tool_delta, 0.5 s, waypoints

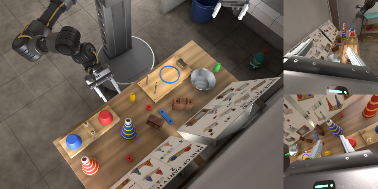R -100 961 463, 48 72 -50, -85 25 -46, 58. L 406 853 811, -48 14 -87, -76 44 49, 110. Camera 1190, 3 90 44, 100 -3 0

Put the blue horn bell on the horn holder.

R541484583465482504498 L500500499500500500500
